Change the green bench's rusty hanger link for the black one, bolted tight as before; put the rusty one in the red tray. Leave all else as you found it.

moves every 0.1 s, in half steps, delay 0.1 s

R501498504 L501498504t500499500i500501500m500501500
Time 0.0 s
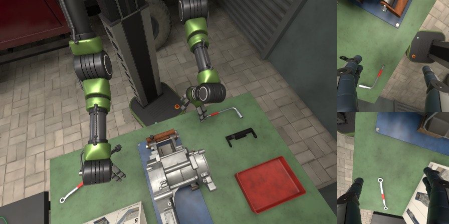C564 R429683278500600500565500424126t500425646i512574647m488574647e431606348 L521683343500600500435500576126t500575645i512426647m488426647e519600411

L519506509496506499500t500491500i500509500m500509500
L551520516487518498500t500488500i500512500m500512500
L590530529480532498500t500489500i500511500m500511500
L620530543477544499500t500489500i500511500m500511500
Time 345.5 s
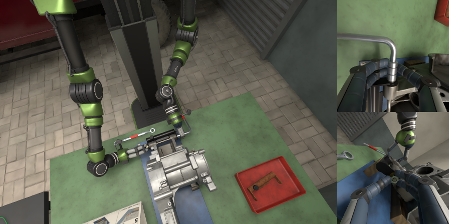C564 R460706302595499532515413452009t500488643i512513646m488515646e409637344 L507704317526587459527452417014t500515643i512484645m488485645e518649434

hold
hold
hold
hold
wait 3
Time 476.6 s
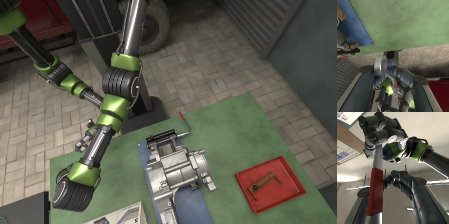C564 R406649287489437423588458522000t500495645i512504646m488504646e362647379 L411667275500586550400501498000t500499640i512499644m488497643e458609332

B513473501
B508485500
hold
R506496506
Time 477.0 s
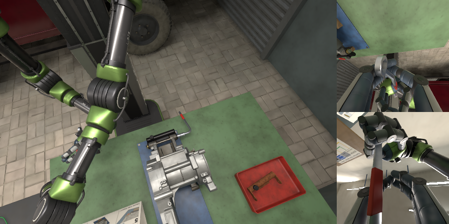C564 R399649279489437423588458522000t500495645i512504646m488504646e352647369 L403667267500586550400501498000t500499640i512499644m488497643e448610323

hold
hold
hold
hold
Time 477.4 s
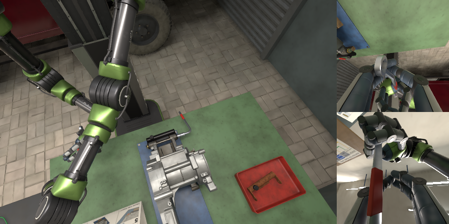C564 R400649280490437423588458523000t500495645i512504646m488504646e352647369 L405667268499586550400501498000t500499640i512499644m488497643e448609322

hold
hold
hold
hold
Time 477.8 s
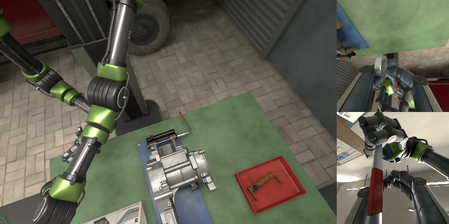C564 R399649279489437423588458522000t500495645i512504646m488504646e352647369 L404667267500586550400501498000t500499640i512499644m488497643e448609322

hold
hold
hold
hold
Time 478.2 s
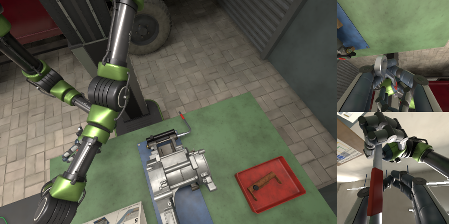C564 R399649279489437423588458522000t500495645i512504646m488504646e352647369 L404667268500586550400501498000t500499640i512499644m488497643e448609322

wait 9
R499498503500500494500
R495498504502500485500
R489498505504500474500
R485498505508500464500
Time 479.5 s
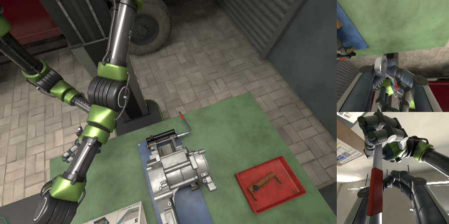C564 R399649279488437423587456522000t500495645i512504646m488504646e352647369 L404667268500586550400501498000t500499640i512499644m488497643e448609322

R483500505508502460500
R483500505509502455500
R483502505509502455500
R481504508511502455500
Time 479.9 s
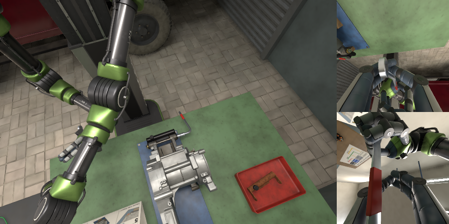C564 R396649280474445421575437520000t500495645i512504646m488504646e351647369 L404667268500586550400501498000t500499640i512499644m488497643e448609322

R481506508511502455500
R482506510511502455500
R484508509511502455500
R486508510511502455500
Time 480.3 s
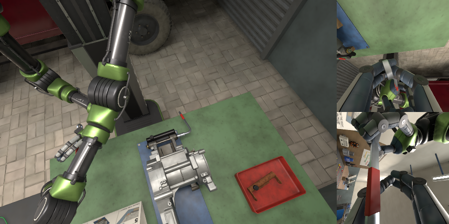C564 R392651280460458418556418514000t500495645i512504646m488504646e349647370 L404667268500586550400501498000t500499640i512499644m488497643e448609322

R487510512511502455500
R490510514513502454500t500503499i500498499m500498499
R490512516513502454500
R492512515514502456500
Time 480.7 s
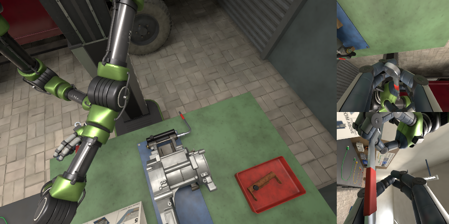C564 R389653282451475417533406508000t500496645i512504646m488504646e347646371 L404667268500586550400501498000t500499640i512499644m488497643e448609322

R492512515514502456500
R494512514514502456500
R495512516513504454500
R495512516514504456500
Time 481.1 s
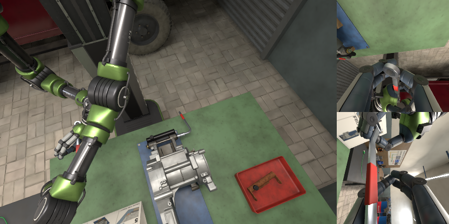C564 R388656284446495416508400500000t500496645i512504646m488504646e344645373 L404667268500586550400501498000t500499640i512499644m488497643e448609322

R496512516514506456500
R496512514514506458500
R498510513515508460500
R498508513514508464500
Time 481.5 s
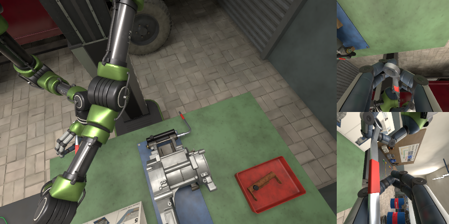C564 R387659286445516418482402493000t500496645i512504646m488504646e342644375 L404667268500586550400501498000t500499640i512499644m488497643e448609322

R499506511511506469500
R500504508509504476500
R502502506506502486500
hold
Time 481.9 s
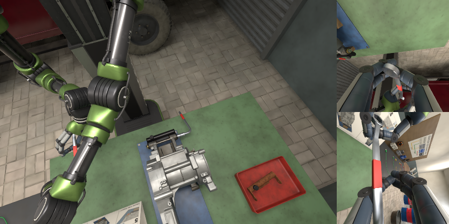C564 R386661288446532422464408487000t500496645i512504646m488504646e341644378 L404667268500586550400501498000t500499640i512499644m488497643e448609322

hold
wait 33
R501500504 L501500504
R501506504e502508499 L501506504e499506498
R501518504e502520499 L501518504e499516498
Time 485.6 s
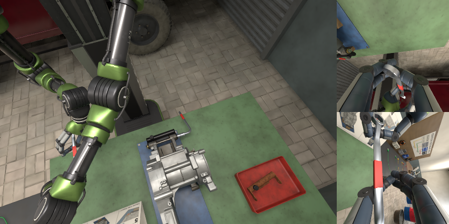C564 R386661288447534423461409486000t500496645i512504646m488504646e341644379 L404667268500586550400501498000t500499640i512499644m488497643e448609322

R501532504e502534499 L503530503e499532498
R501544502e502546499 L503544503e499542498
R501556502e501552502 L503554501e499548498
R501562502e501554502 L501564502e499550496
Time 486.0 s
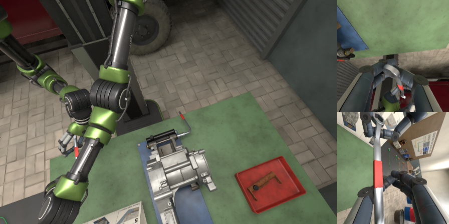C564 R386666288447534423461409486000t500496645i512504646m488504646e341648379 L404671268500586550400501498000t500499640i512499644m488497643e448614322

R501564504e501556502 L501564502e499550496
R501558504e500556500 L501558504e499552498
R501554504e502556499 L501554504e499552498
R501552504e502554499 L501552504e499552498
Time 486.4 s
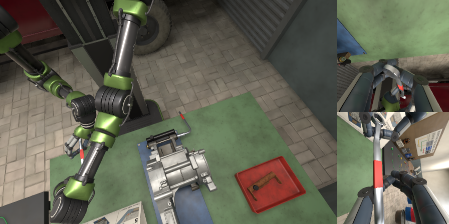C564 R386676288447534423461409486000t500496645i512504646m488504646e341657379 L404682268500586550400501498000t500499640i512499644m488497643e448622322

R501552502e502554499 L501550504e499552498
R503552501e502554499 L501550502e499550498
R501550502e504554499 L501548502e499552498
R503550503e502556499 L501552502e499552498
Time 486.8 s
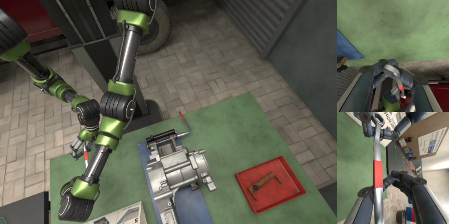C564 R386686288447534423461409486000t500496645i512504646m488504646e341666379 L404691268500586550400501498000t500499640i512499644m488497643e448631322

R501552504e502556499 L501552504e499554498
R501552504e502556499 L503552503e499554498
R501554502e502556499 L503554503e499552498
R501552502e502556499 L503552501e499552498
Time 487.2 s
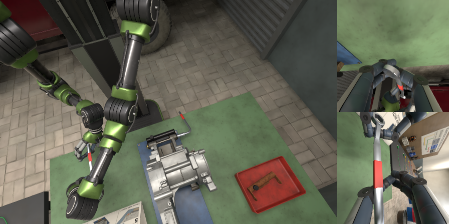C564 R386694288447534423461409486000t500496645i512504646m488504646e341675379 L404700268500586550400501498000t500499640i512499644m488497643e448641322

R501554502e502556499 L501554502e499552498
R501554502e502556499 L501552502e499554498
R501554502e502556499 L501554504e499554498
R501550504e502556499 L501550504e500554500
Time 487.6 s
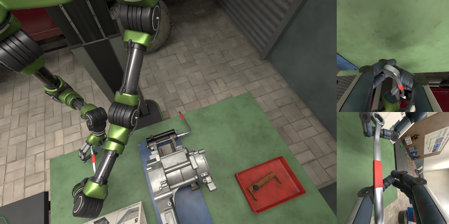C564 R386704288447534423461409486000t500496645i512504646m488504646e341685379 L404709268500586550400501498000t500499640i512499644m488497643e448650322

R503542503e504556499 L501542504e500554500
R503530503e503546497 L501530502e500544500
R503516501
hold
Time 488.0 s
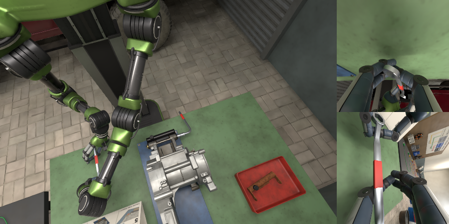C564 R386711288447534423461409486000t500496645i512504646m488504646e341694379 L404717268500586550400501498000t500499640i512499644m488497643e448659322

hold
hold
hold
hold
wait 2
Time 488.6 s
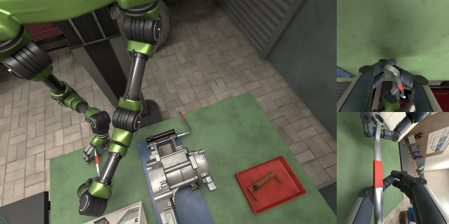C564 R386712288447534423461409486000t500496645i512504646m488504646e341695379 L404718268500586550400501498000t500499640i512499644m488497643e448660322

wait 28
B500497500
B500487500
B500473500
B500460501
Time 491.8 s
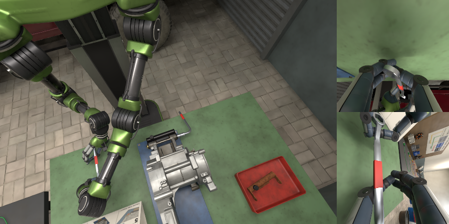C564 R384712287447534423462409486000t500496645i512504646m488504646e340695378 L402718267499586550400500498000t500499640i512499644m488497643e446660321

B501455501
B501458500
B500471500
B500487500
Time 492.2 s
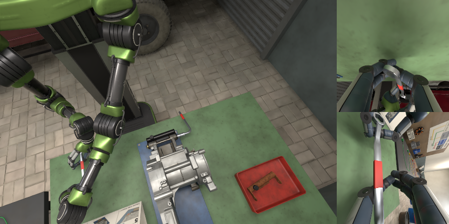C564 R366713281447535423461409486000t500496645i512504646m488504646e324695373 L384718261500586551400501498000t500499640i512499644m488497643e431660316

hold
hold
hold
hold
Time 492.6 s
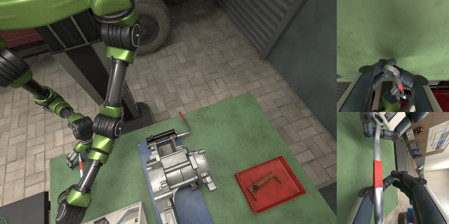C564 R367712281447534422462409486000t500496645i512504646m488504646e321695371 L385718261499586550400500498000t500499640i512499644m488497643e428661315

hold
hold
L503498503
hold
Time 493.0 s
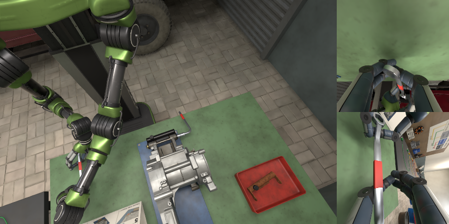C564 R366712281447535423461409486000t500496645i512504646m488504646e321695372 L383718260500586550400501498000t500499640i512499644m488497643e427660315

hold
hold
hold
L501498502499500503500
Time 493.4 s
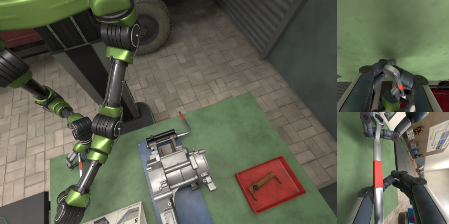C564 R366712281447534423461409486000t500496645i512504646m488504646e321695371 L384718260500586550400501498000t500499640i512499644m488497643e428660315

L501498504497498505500
L501498504494496508500
L499500504491494513500
L497500505489492518500
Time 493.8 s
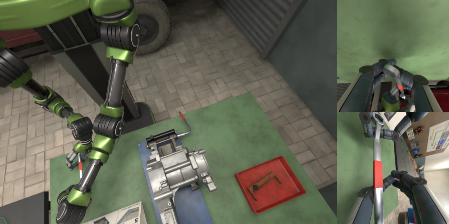C564 R366712281447534423461409486000t500496645i512504646m488504646e321695372 L384718260496587549400498497000t500499640i512499644m488497643e428662316

L498500507486490523500
L498498507485490526500
L498500507484488528500
L498500507482486531500
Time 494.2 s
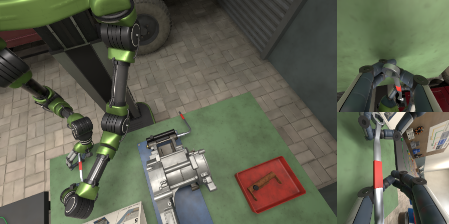C564 R366712281447535422461409486000t500496645i512504646m488504646e321695372 L383718261483589541401485492000t500499640i512499644m488497643e432670322

L496500508483486533500
L496498508483484533500
L497498505485484532500
L498500507487484531500
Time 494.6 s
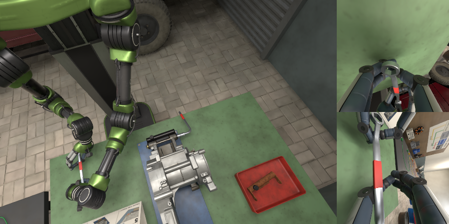C564 R366712281447535422461409486000t500496645i512504646m488504646e321695372 L381718261464588530407466486000t500499640i512499644m488497643e437679330

L497500505487484531500
L495500506488486529500t500488493i500511494m500511495
L495498506487486527500t500493497i500507497m500506497
L497498505491488524500t500497499i500504498m500504498
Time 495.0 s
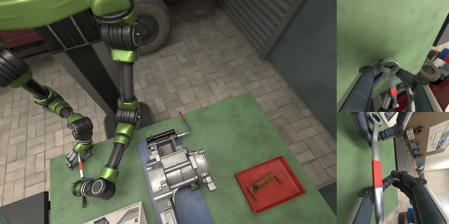C564 R366712281447534423461409486000t500496645i512504646m488504646e321695372 L380718262447582520416450482000t500499640i512499644m488497644e441685338

L499498504492490521500m500504498
L499500504495494516500t500495498
L499498504497496511500
hold
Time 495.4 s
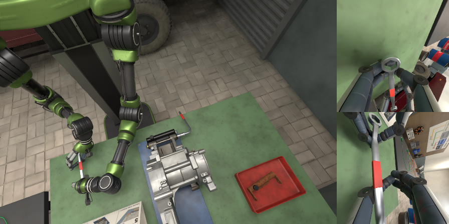C564 R366712281447534423461409486000t500496645i512504646m488504646e321695372 L380718262437576513423439480000t500501642i512497644m488496644e443688343

L501498502499498503500
hold
Lm500506498
hold
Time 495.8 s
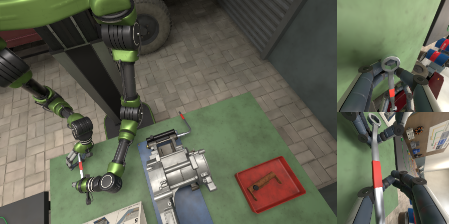C564 R366712281447534423461409486000t500496645i512504646m488504646e321695372 L380718262435575512424438479000t500500642i512497645m488495644e443689344

hold
Li500506497
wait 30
R501498502499500503500
R501496502497500505500
R501494502497500511500
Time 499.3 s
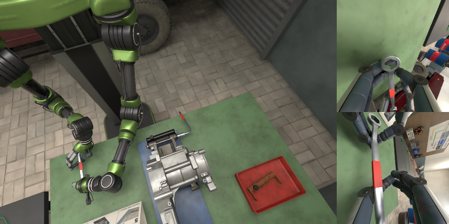C564 R366712281447534422462409486000t500496645i512504646m488504646e321695371 L380718262435575512424438479000t500500642i512497645m488496645e443689344

R503492503495498516500
R503490503492498521500
R505488503491498526500
R505486503490498528500 Lt500493497i500508497m500507497
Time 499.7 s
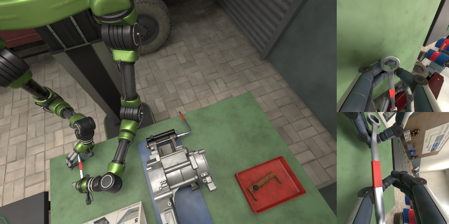C564 R366711281445528421469406488000t500496645i512504646m488504646e321695370 L380718262435575512424438479000t500500642i512497645m488496645e443689344

R505486503489500533500 Lt500490495i500510496m500509496
R506484505490498535500 Lt500488493i500512494m500511494
R506484505488498535500 Lt500486491i500514493m500513493
R508484504490498535500 Lt500484489i500515491m500515492
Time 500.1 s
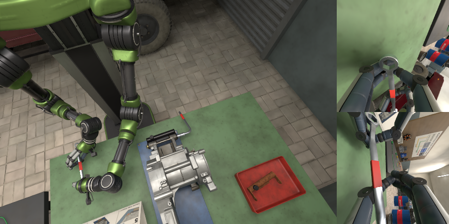C564 R367709281442513420487401494000t500496645i512504646m488504646e322696366 L380718262435575512424438479000t500500642i512498645m488496645e443689344

R508486504488498535500 Lt500482488i500517490m500516491
R507488502489498533500 Lt500486491i500514492m500513493
R506488505490498530500 Lt500491495i500509495m500509495
R505490503491500526500 Lt500496499i500505498m500504498
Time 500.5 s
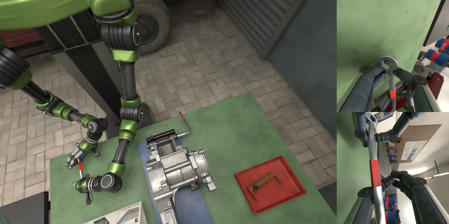C564 R368706281442496418507400500000t500496645i512504646m488504646e324697364 L380718262435575512424438479000t500499641i512499644m488497644e443689344

R506490505493500523500
R505492503495500516500
R503494503495500512500 Lt500492496i500509496m500508497
Lt500490493i500511494m500510495
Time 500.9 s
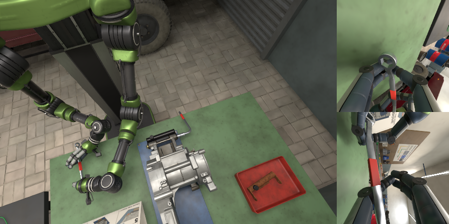C564 R369705281444484419520402505000t500496645i512504646m488504646e325697362 L380718262435575512424438479000t500500642i512498645m488496645e443689344

Lt500491495i500510495
Lt500495497i500507497m500506497
Lt500495498
hold
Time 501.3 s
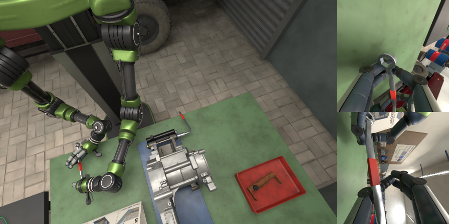C564 R369704281444482419523403506000t500496645i512504646m488504646e325697362 L380718262435575512424438479000t500499641i512498645m488496645e443689344

hold
hold
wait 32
R501498502499498503500 L501496502499500503500
R501496502497498505500 L501494502499500504500
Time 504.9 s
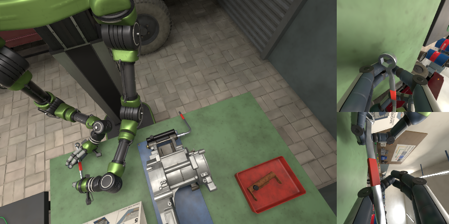C564 R369704281444482419523403506000t500496645i512504646m488504646e325697362 L380718262435575512424438479000t500500642i512498645m488496645e443689344

R503492503497496511500 L501490502496498508500
R505488503496494516500 L501488502495498512500
R508486504494492521500 L501484502494496514500
R509486503493492523500 L501482502495496518500
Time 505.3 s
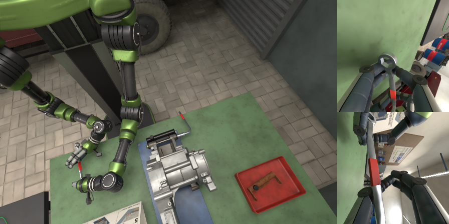C564 R369703281448477418529405508000t500496645i512504646m488504646e324697362 L379717262432572510427434480000t500500642i512498645m488496645e444689345

R509484503493492525500 L501478502494496521500t500492495i500509495m500509496
R509484503494490527500 L501478502492496521500t500489494i500511494m500511495
R509484503492490530500 L501478502492496521500t500487492i500513493m500513494
R509484503492490530500 L501478502494496521500t500485490i500515492m500514492
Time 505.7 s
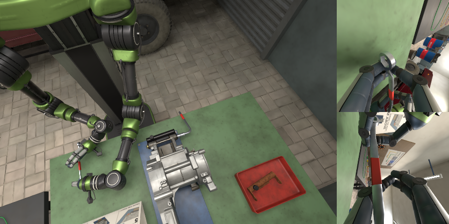C564 R371700282456467417542410514000t500496645i512504646m488504646e323697362 L379713262424564506436426481000t500499641i512498645m488497645e445691347

R508486504493492525500 L501480502495498518500t500483489i500517491m500516491
R508488504494494523500t500501500m500499500 L501482502495498516500t500484490i500516491m500515492
R505492503496494516500t500502499m500498499 L501486502495498512500t500490494i500510495m500509496
R505494503498496513500t500501500i500499500m500499500 L501490502497498509500t500496497i500505497m500504498
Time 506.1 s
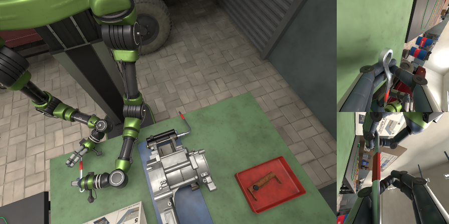C564 R372698282465458416554418519000t500496645i512504646m488504647e321696362 L379710262417556502444419483000t500498641i512499644m488498644e446691349

Lt500502501i500501500m500499500
Lt500506502i500497501m500496501
R501498502t500500499 Lt500506502i500497501
Lm500497501
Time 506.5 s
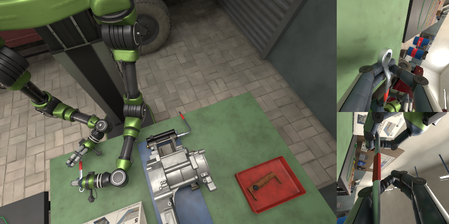C564 R373698282468456416557421521000t500495646i512505647m488505647e321696363 L379709261416554501447417483000t500501642i512497645m488495645e446692350

Li500498501
Rt500502499i500498499m500498499
hold
Rm500498499 Lt500503501
Rt500504499i500497499m500497499
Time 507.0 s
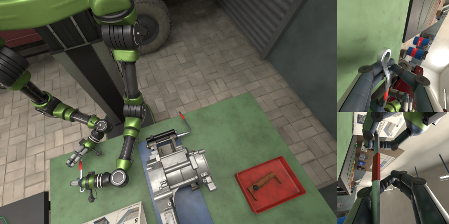C564 R373698282468456416557421521000t500495645i512504646m488504646e321696363 L379709261416554501447417483000t500504643i512495646m488493646e446692350

Lt500492495i500508496m500508496
Lt500481489i500516491m500516492
Lt500477486i500520489m500519490
Rt500501500i500499500m500499500 Lt500485492i500514493m500513494
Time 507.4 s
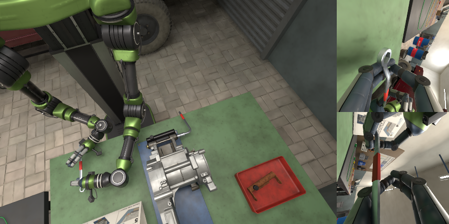C564 R373698282468456416557420520000t500496645i512504647m488504647e321696363 L379709261416554501447417483000t500502641i512497645m488496644e446692350

Lt500494497i500508497m500507497
Rt500500499 Lt500501500i500502499m500502500
Rt500500499i500499500m500499500 Lt500506502i500498501m500497501
Ri500499499 Lt500506503i500497502m500496502
Rt500502500i500499499m500499499 Li500497501
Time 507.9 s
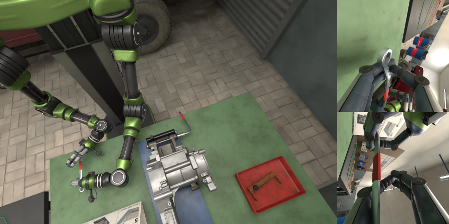C564 R373698282468456416557421521000t500495645i512504647m488504647e321696363 L379709261416554501447417483000t500501641i512497645m488496645e446692350

Lt500504502m500497501
Rt500505499i500497499m500497499 Lm500499500
Rm500497499 Lt500493497i500507497m500506497
Lt500483490i500516492m500514493
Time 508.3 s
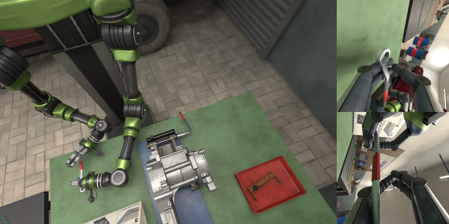C564 R373698282468456416557420520000t500495646i512504647m488504647e321696363 L379709261416554501447417483000t500506643i512493647m488493646e446692350

Lt500477485i500521488m500519489
Lt500483490i500515492m500514493
Rt500499500i500500499m500500499 Lt500492496i500508496m500508496
Ri500500499 Lt500499500i500503499m500502499
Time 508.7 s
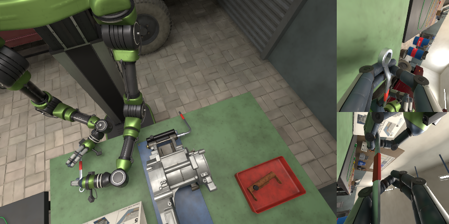C564 R373698282468456416557420520000t500496646i512504647m488504647e321696363 L379709261416554501447417483000t500499639i512499644m488498644e446692350

Lt500504502i500498501m500498501
Rt500502499i500498500m500498500 Lt500507503i500497502m500496502
hold
Li500498501m500497501
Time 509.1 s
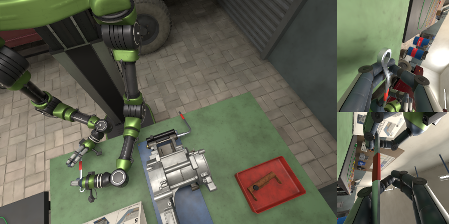C564 R373698282468456416557420520000t500495646i512505646m488505646e321696363 L379709261416554501447417483000t500502641i512496646m488495645e446692350

Rt500504499i500496499m500497499
Lt500493497i500506497m500506498
Lt500483491i500515492m500514493
Rt500504498 Lt500477485i500521488m500520489
